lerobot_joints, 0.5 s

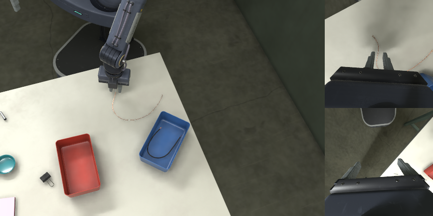R joints -43 28 -12 84 -11 79 35, 431 -25 283, 0 0 -100, 0 100 0, 110. L joints 39 28 13 106 -37 42 25, 398 406 40, 0 1 -100, -44 90 1, 23. Torso joints 498. Camera 924 818 1221, -42 -16 -89, -52 85 9
{"right_j1.pos": -43.0, "right_j2.pos": 28.4, "right_j3.pos": -12.4, "right_j4.pos": 84.0, "right_j5.pos": -11.4, "right_j6.pos": 79.1, "right_j7.pos": 34.8, "right_grip.pos": 100, "left_j1.pos": 39.0, "left_j2.pos": 28.3, "left_j3.pos": 12.9, "left_j4.pos": 105.9, "left_j5.pos": -37.0, "left_j6.pos": 42.4, "left_j7.pos": 24.7, "left_grip.pos": 21, "t1.pos": 498.2}

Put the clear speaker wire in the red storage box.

{"right_j1.pos": -43.0, "right_j2.pos": 28.4, "right_j3.pos": -12.4, "right_j4.pos": 84.1, "right_j5.pos": -11.4, "right_j6.pos": 79.1, "right_j7.pos": 34.8, "right_grip.pos": 100, "left_j1.pos": 38.9, "left_j2.pos": 30.4, "left_j3.pos": 12.5, "left_j4.pos": 106.4, "left_j5.pos": -38.3, "left_j6.pos": 40.5, "left_j7.pos": 26.4, "left_grip.pos": 21, "t1.pos": 498.1}
